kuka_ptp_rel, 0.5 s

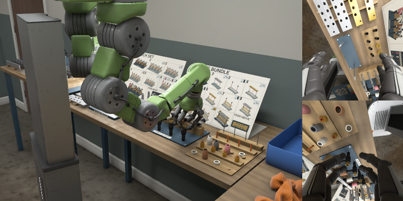R joints -16 -27 67 72 149 131 -21, 430 -22 974, 3 30 -95, -100 10 0, 32, tips 18 -24 147, 18 24 147, -18 24 147, -18 -24 146. L joints 61 -6 83 38 115 153 -130, 301 588 1069, 0 0 -100, 100 -9 0, 126, tips 18 74 147, 18 -74 147, -18 -74 147, -18 74 147. Torso joints 808. Base. Camera -263 -995 1529, 44 82 -35, 88 -48 0

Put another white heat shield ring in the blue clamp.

R: PTP_REL {A1 5.89, A2 0.90, A3 -4.59, A4 -2.64, A5 3.72, A6 -4.98, A7 -8.95}
R: GRIP(31.9)
L: PTP_REL {A1 0.07, A2 -0.02, A3 0.00, A4 0.01, A5 0.04, A6 -0.02, A7 -0.04}
